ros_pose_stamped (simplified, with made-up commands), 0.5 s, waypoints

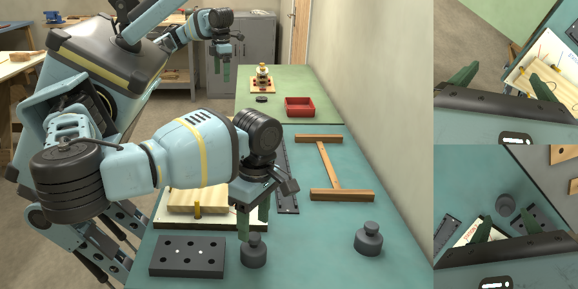R 466 -395 931, 0 0 -100, -56 -83 0, 62. L 355 382 1020, -1 -1 -100, 35 -94 0, 110. Base. Camera 447 -973 1406, -8 89 -45, 100 7 -2
right_pose: {position: {x: 0.4664, y: -0.3950, z: 0.9309}, orientation: {x: 0.957, y: -0.290, z: 0.000, w: 0.001}}
right_gripper: {position: 0.0619}
left_pose: {position: {x: 0.3553, y: 0.3822, z: 1.0198}, orientation: {x: 0.984, y: 0.179, z: -0.004, w: 0.002}}
left_gripper: {position: 0.1100}
base: {forward: 0.0000, left: 0.0000, turn_left: 0.000}

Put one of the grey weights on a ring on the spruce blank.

right_pose: {position: {x: 0.4668, y: -0.3953, z: 0.9234}, orientation: {x: 0.957, y: -0.291, z: 0.001, w: 0.001}}
left_pose: {position: {x: 0.3555, y: 0.3847, z: 1.0217}, orientation: {x: 0.984, y: 0.180, z: -0.003, w: 0.001}}
base: {forward: -0.0001, left: 0.0001, turn_left: 0.000}
